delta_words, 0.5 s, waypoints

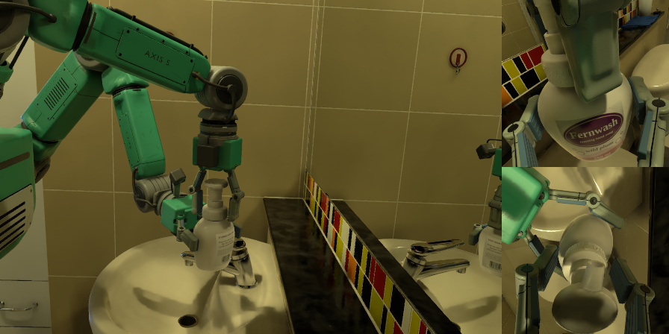R -52 235 700, -1 100 1, 93 1 -37, 58. L -47 283 695, 67 14 -72, -73 0 -68, 85. Base. Camera 384, 1 21 98, 100 -5 0

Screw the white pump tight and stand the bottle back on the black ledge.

R left 1 up 55 near 1 tipaway 0 L near 1 ccw 1 close 29 B500500500
